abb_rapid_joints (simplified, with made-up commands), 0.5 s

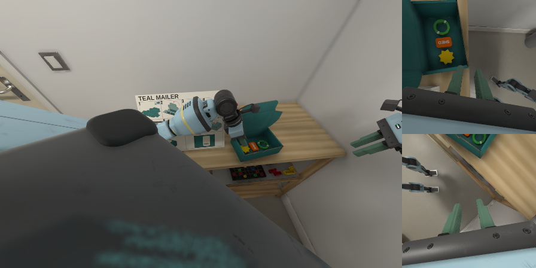R joints 95 7 -38 26 58 -102 -89, 650 -180 242, -7 31 -95, 98 21 -1, 30. L joints 53 31 -34 107 59 -89 -10, 500 143 162, 26 -43 -86, -83 -55 3, 24. Torso joints 489. Base. Head 40 49. Camera 110 51 610, 50 43 -75, 65 -76 0
T_ROB_R: MoveAbsJ [95.5,6.9,-37.8,25.5,58.1,-101.9,-89.4], v10, fine, tool0;
T_ROB_R: g_MoveTo 30.5;
T_ROB_L: MoveAbsJ [52.7,31.3,-34.4,107.1,58.6,-88.5,-10.2], v10, fine, tool0;
T_ROB_L: g_MoveTo 23.5;
Set_torso [488.9];
Set_base [0.0,0.0,0.0];
Set_head [40.4,48.5];

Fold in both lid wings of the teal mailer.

T_ROB_R: MoveAbsJ [95.6,6.9,-37.8,25.0,58.1,-101.8,-89.7], v80, fine, tool0;
T_ROB_L: MoveAbsJ [52.8,31.1,-34.6,106.9,58.5,-88.5,-10.1], v30, fine, tool0;
Set_base [11.3,-28.0,4.3];
